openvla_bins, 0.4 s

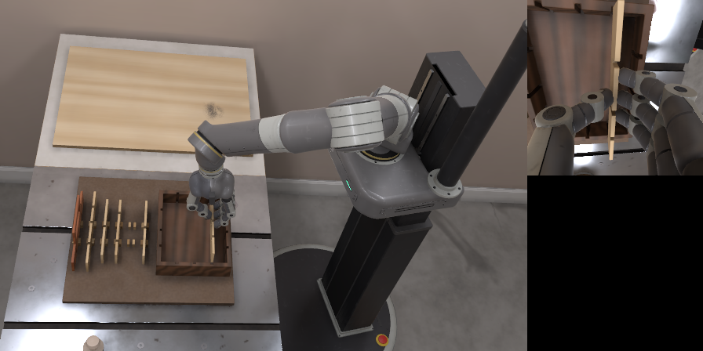R -135 99 1730, -4 64 77, 100 -3 8, 0, tips 0 -13 175, 30 10 177, 0 10 178, -30 10 178. Base. Camera 2384, 16 -63 -76

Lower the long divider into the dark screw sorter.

127 131 132 128 128 128 0 128 128 128 128 128 128 128 128 128 128 128 128 128 128 128
